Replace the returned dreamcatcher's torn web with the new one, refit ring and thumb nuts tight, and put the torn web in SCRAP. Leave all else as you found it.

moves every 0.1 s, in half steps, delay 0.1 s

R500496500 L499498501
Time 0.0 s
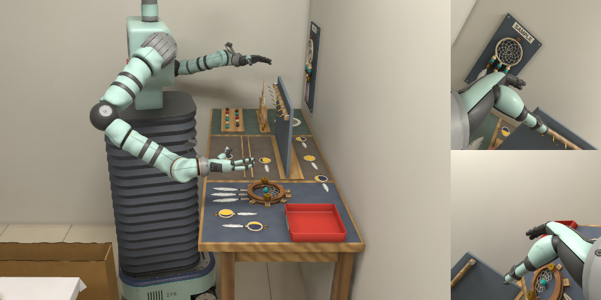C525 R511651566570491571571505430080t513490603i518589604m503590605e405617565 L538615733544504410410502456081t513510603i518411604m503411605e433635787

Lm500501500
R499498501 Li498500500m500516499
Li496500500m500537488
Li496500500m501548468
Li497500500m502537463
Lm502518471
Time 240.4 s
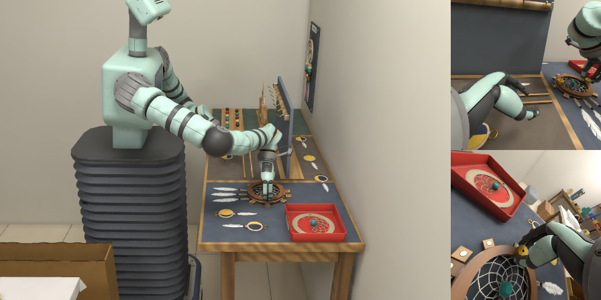C525 R535689566500600500482500402019t513522605i520553605m506555605e492625537 L506678631518567428403500476020t513483605i513438605m505464562e450663726

R498496500500544500500i499491498
R498498500500572498500m500492497
R498496500500592498500t502516495i498491497
R498496500500604500500
R498496500500606500500
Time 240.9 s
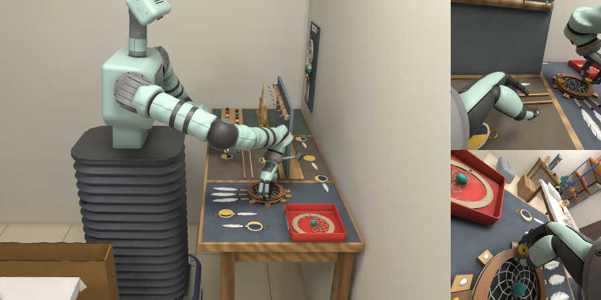C525 R535689566500600500437500423017t512524604i521553606m505555605e496621542 L506678631518567428403500476020t513483605i513438605m505464562e450663726

R498496500502604500500
R498498498502606500500
R498498498500606500500
R498496500500604498500
R498498500502604498500
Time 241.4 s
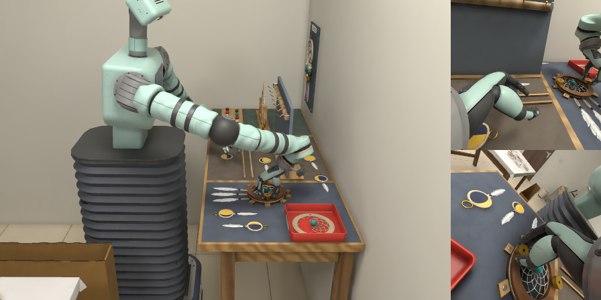C525 R535689566500600499401500515017t511524604i520553605m505555605e496619541 L506678631518567428403500476020t513483605i513438605m505464562e450663726

R498498500502606500500t503514496i499492498m500493498
R498496498502606500500t503513497i499493498m500494498
R498496500500604498500t503514496i498492498m500493498e446490422
R498498500500604498500t503516495i498491497m500492497
R498498498502606498500e444476435
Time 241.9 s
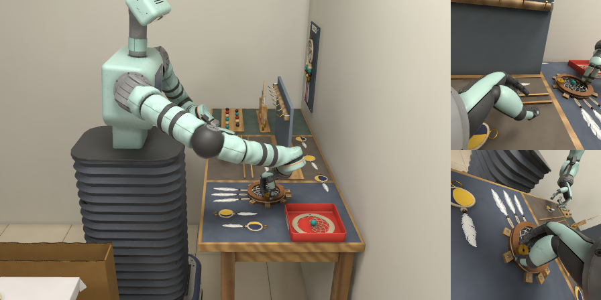C525 R535689566500600499461501592017t512524604i521553605m505555605e484619521 L506678631518567428403500476020t513483605i513438605m505464562e450663726

R498498498502604498500
R498498498500600498500
R498498498500592498500e491442483
R498498500500574498500
R494498503502558498500
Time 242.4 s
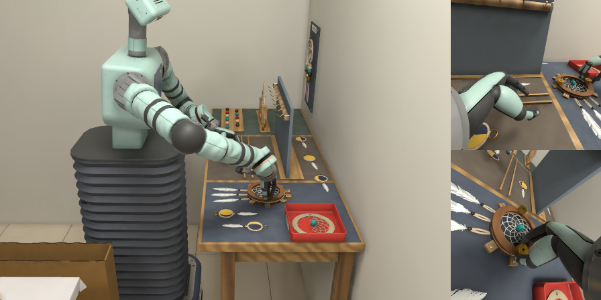C525 R535689566499600499555501584017t513524604i521554605m506555605e474607509 L506678631518567428403500476020t513483605i513438605m505464562e450663726

R494498503502552500500e479526487
R496498503500562500500e467564484
R498498500498584500500
R500498500500602498500
R500498500500608498500
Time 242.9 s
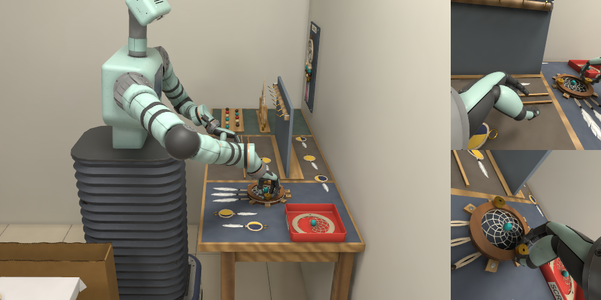C525 R534689566499600500594501535017t512524604i520554605m506555605e470614507 L506678631518567428403500476020t513483605i513438605m505464562e450663726

R500498500500608498500
R500498500498608498500
R498498500498602500500
R498498500498588500500e539536560
R498496500498566500500
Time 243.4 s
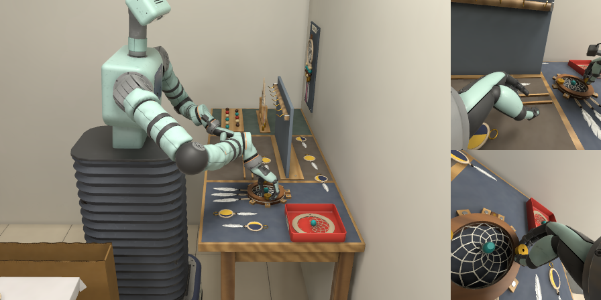C525 R535689566500600501579501439017t513524604i520553605m506554605e476631518 L506678631518567428403500476020t513483605i513438605m505464562e450663726

R496496503498534500500
Rt502513497i498494498m499495498
Rt502512497
hold
hold
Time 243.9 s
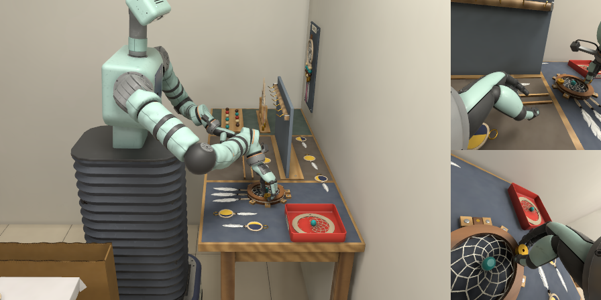C525 R535689566500600500557500418018t512523604i520553605m505554605e480633524 L506678631518567428403500476020t513483605i513438605m505464562e450663726

R498498500500498500500t501507498i500496499m500497499
R498498500500492500500t500501500i500499500m500499500
R498496500500466500500t500499500i500501500m500501500
R498496500500438500500t500499500i500502500m500502500
R498498498500414500500t500498500i500502500m500502500
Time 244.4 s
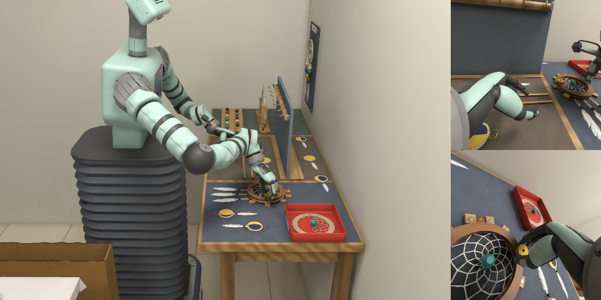C525 R535689567500600500567500426020t513522605i520554605m505555605e479632522 L506678631518567428403500476020t513483605i513438605m505464562e450663726

R498498498500400500500t500498500i500503500m500503500e461452440
R498496498500394500500t500496500i500504500m500504500
R498496500502392500500m500503500
R498496500502394502500t500498500i500503500
R498496500500398502500e508432486
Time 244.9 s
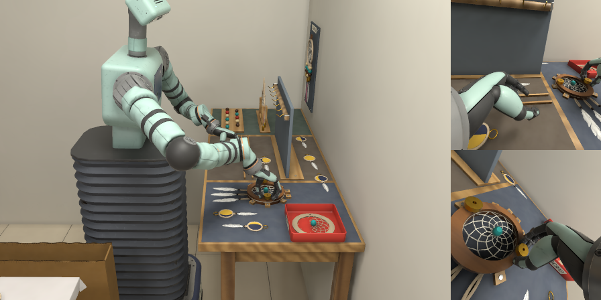C525 R534690566499600499600501509028t513518605i520559605m505559605e469620508 L506678631518567428403500476020t513483605i513438605m505464562e450663726

R500496500502414500500e527428503
R500496500504432499500
R502494498500440500500m501501500e522468512
R504496497498436500500e505524507
R500496500500416500500
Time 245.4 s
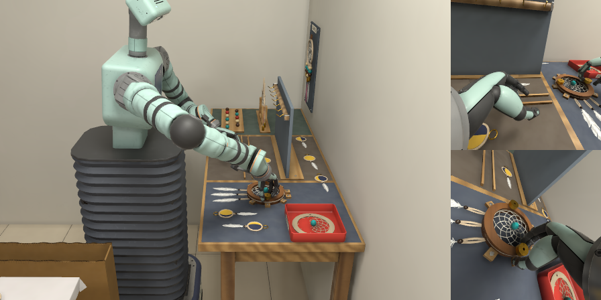C525 R534690566499600499566501576030t513518605i520560605m505560605e474605508 L506678631518567428403500476020t513483605i513438605m505464562e450663726

R496494503502398500500
R497496505502392500500
R499496504500392502500
R499496504500394502500
R498496502498394500500e563508580
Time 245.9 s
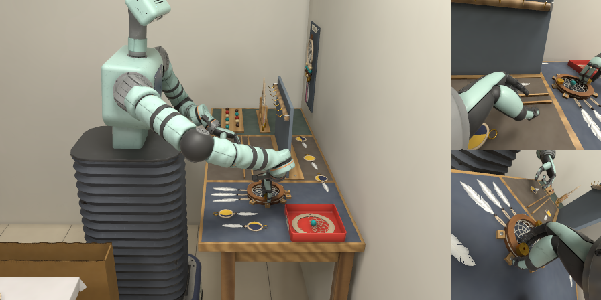C525 R535689566500600500478500598030t513517605i520560605m506560605e481619517 L506678631518567428403500476020t513483605i513438605m505464562e450663726

R498496502498394500500
R498496502496394501500
R498496502496392499500
R498496500496392499500
R498496500496394499500e522494547
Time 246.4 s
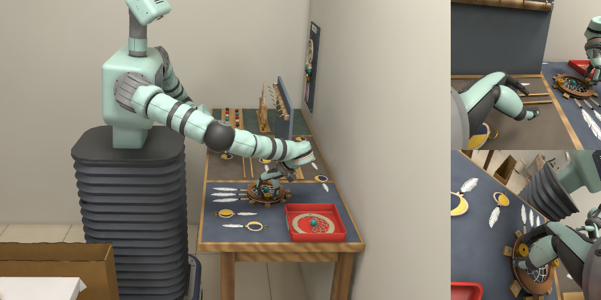C525 R535689566500600501406499533030t513517605i520560605m506560605e494621538 L506678631518567428403500476020t513483605i513438605m505464562e450663726

R500496500496394499500
R500494500498394498500e507494515
R498496500498394498500
R498496500498394498500
R498498500498400500500
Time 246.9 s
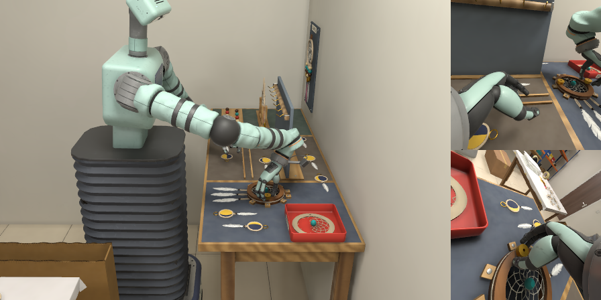C525 R535689566500600500423500436030t513517605i520560605m506560605e497620543 L506678631518567428403500476020t513483605i513438605m505464562e450663726

R498498500498412500500
R498498500500434500500
R498496498500468500500
hold
hold
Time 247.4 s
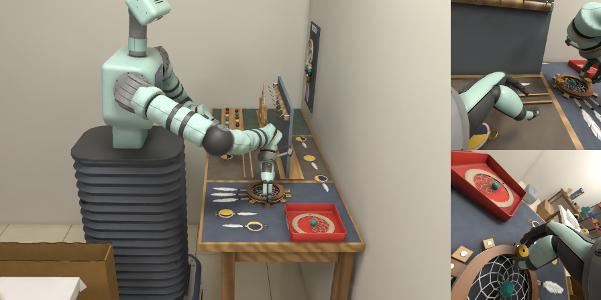C525 R535689566500600500482500402030t513517605i520560605m506560605e492625537 L506678631518567428403500476020t513483605i513438605m505464562e450663726

Rt500502500i500498500m500499501
Rt500506500i500495500m500496501
Ri500495500m500495500
Rt500505500i500495500m500494500
Rt500500499i500495500m500494500
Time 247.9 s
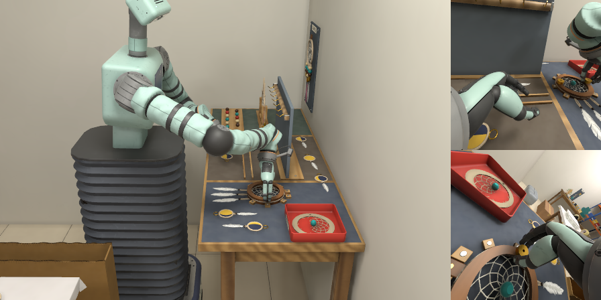C525 R535689566500600500482500402023t513521605i520557605m506557606e492625537 L506678631518567428403500476020t513483605i513438605m505464562e450663726

Rt500499500i500495500m500499500
Rt500503499i500499499m499498499
Rt501512498i499497499m499496498
Rt501517496i499495498m499493497
Rt501515496
Ri499494498m500492497
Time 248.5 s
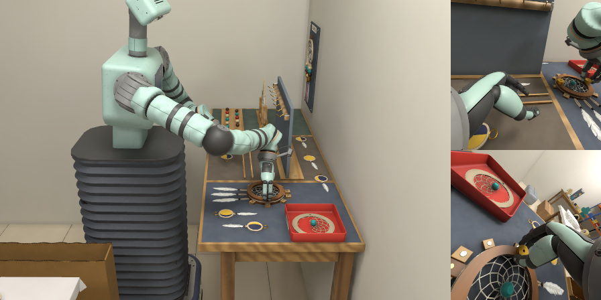C525 R535689566500600500482500402018t513524604i520553605m505555606e493625537 L506678631518567428403500476020t513483605i513438605m505464562e450663726

R498496500500524500500
R498498500500558500500
R498498500500582498500
R498496502502598498500t500514496i499494498
R498496502502604500500t501516495i499493498m500491496
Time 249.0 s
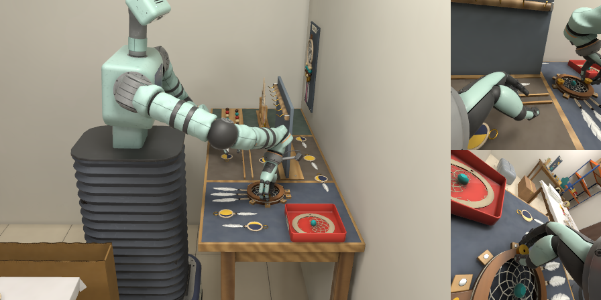C525 R535689566500600499438500421017t513524604i520553605m505555606e496621542 L506678631518567428403500476020t513483605i513438605m505464562e450663726

R498496500500606500500t501517495i499491498m500490496
R498496500500606500500t501518494i499491497m500489496
R498496500502606500500
R498496500502606498500
R498496500500604498500t500516495i498493498
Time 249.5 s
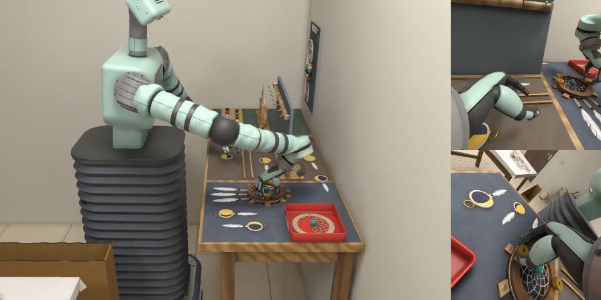C525 R535689566500600500401500513017t513524604i521553605m506555606e497619542 L506678631518567428403500476020t513483605i513438605m505464562e450663726

R498498500500604500500t501517495i498492498
R498498500502606500500e453512427
R498496500502606498500
R498496500502604498500t501519494i498492497
R500498500502604498500
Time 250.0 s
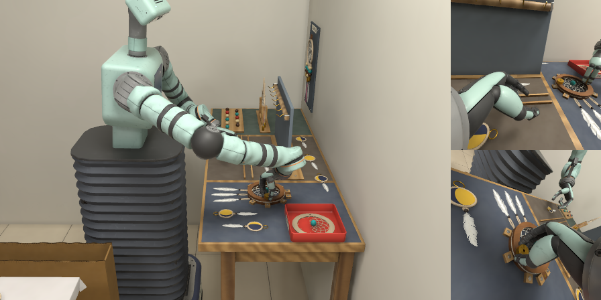C525 R535689566500600499459501591017t513524604i521553605m506555606e486620524 L506678631518567428403500476020t513483605i513438605m505464562e450663726

R500498500500606498500t501518494e444476439
R500498498500604498500
R500498498500598498500
R500498498500588498500
R498498498502574498500
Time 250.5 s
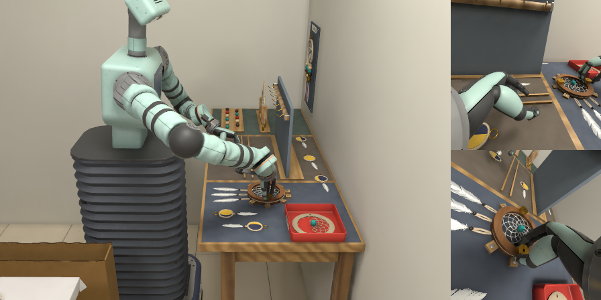C525 R535689566499600498553502585017t513524604i521553605m506555606e473613509 L506678631518567428403500476020t513483605i513438605m505464562e450663726

R496498501502566500500e480520489
R498498500500572500500
R500498498500588498500t502516495i498493498
R500496498500600498500t504518494i498492498m498488495
R500496498498606498500
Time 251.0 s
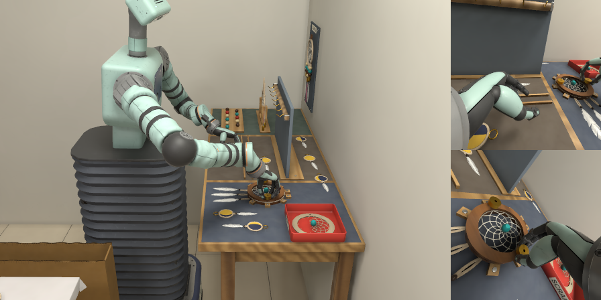C525 R534689567499600500597501525017t511524604i520553605m507555606e468617506 L506678631518567428403500476020t513483605i513438605m505464562e450663726

R500498498498608498500t504516495
R500498498500608498500t503517495
R498496498500602498500t505518494
R498496498498590500500
R498496500498568500500t507519494i498491497
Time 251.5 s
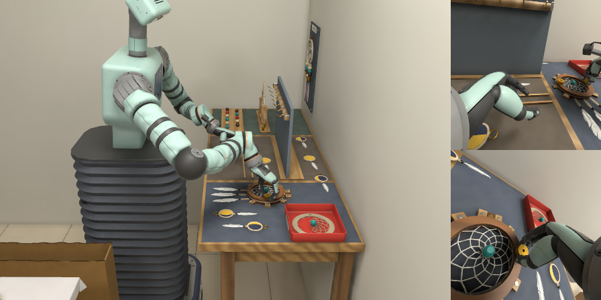C525 R535689567500600501574501433016t509524604i520553605m505554605e474635519 L506678631518567428403500476020t513483605i513438605m505464562e450663726

R498496500498534498500
Rt509519494
R497496496498502500500
Rt511519494
hold
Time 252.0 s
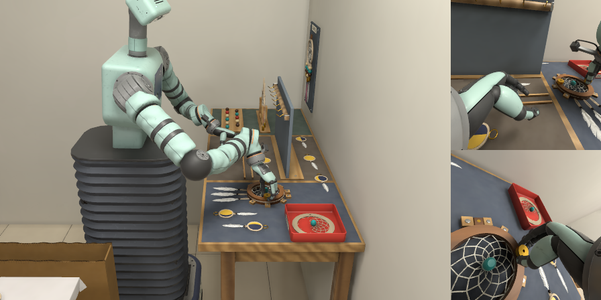C525 R535689567500600500557500418016t508524604i520552605m505554605e477639526 L506678631518567428403500476020t513483605i513438605m505464562e450663726

Rt507512497i499495498m500494497
Rt501502500i500499500m500499500
Rt499499500i500501500m500501500
Rt500499500i500502500m500502500
Rt500499500i500502500m500502500
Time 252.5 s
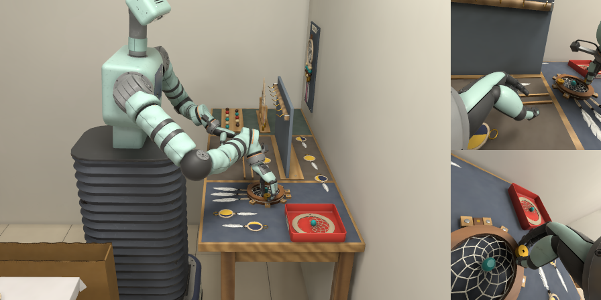C525 R535689566500600500557500418020t507522605i520553605m505555606e477639526 L506678631518567428403500476020t513483605i513438605m505464562e450663726

Rt501498500i500503500m500503500
Rt502494500i500507500m500506500
Rt504495500
Rt504497500
Rt503500500
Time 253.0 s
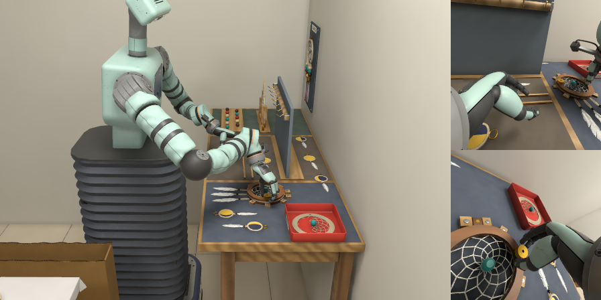C525 R535689566500600500557500418031t510516605i520560605m505561605e477639526 L506678631518567428403500476020t513483605i513438605m505464562e450663726

R498492500t502501500
R498478500
R496462499503500493500
R491450495513502481500
R479448483521502470500
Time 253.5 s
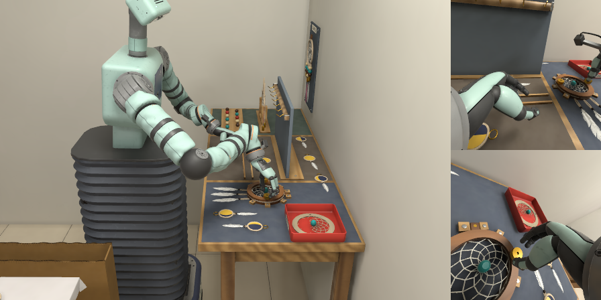C525 R534684566504600502557499418032t512517605i520561605m505562605e477637524 L506678631518567428403500476020t513483605i513438605m505464562e450663726

R457458461528502461500
R439464442530504454500e384478409
R432468435532504452500e355486418
R434472437530502452500e340486435
R439474440530502452500e337480454
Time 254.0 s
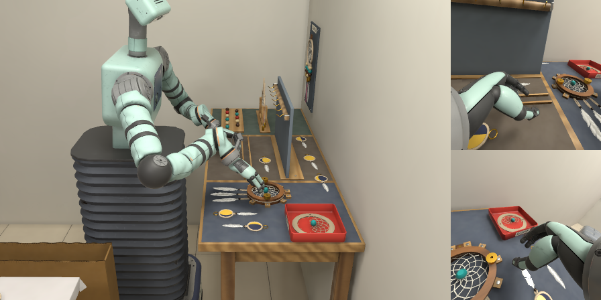C525 R522673554543586528554500416032t512517605i520561605m505562605e451632504 L506678631518567428403500476020t513483605i513438605m505464562e450663726

R447478451528502454500e348486478
R457484463523502459500e368508501
R471490475517502469500e401522515
R485496486509502484500e448518513
Re483508507
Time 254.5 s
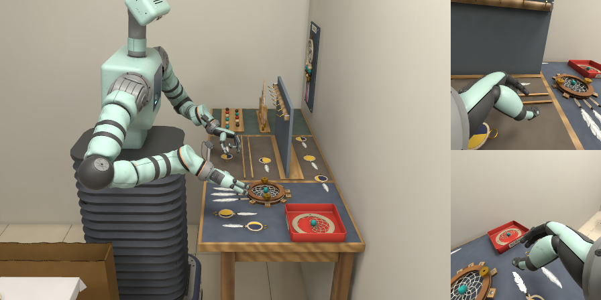C525 R512668544569558543553500415032t512517605i520561605m505562605e414631498 L506678631518567428403500476020t513483605i513438605m505464562e450663726

hold
hold
hold
hold
hold
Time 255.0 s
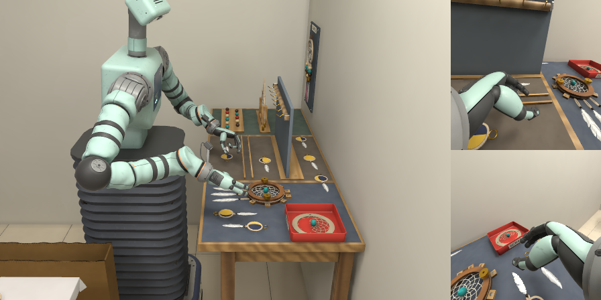C525 R512668543569558543553500415032t512517605i520561605m505562605e412632499 L506678631518567428403500476020t513483605i513438605m505464562e450663726

hold
hold
hold
hold
hold
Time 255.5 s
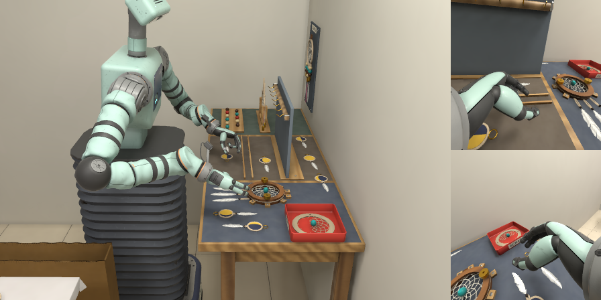C525 R512668543569558543553500415032t512517605i520561605m505562605e412632499 L506678631518567428403500476020t513483605i513438605m505464562e450663726

done
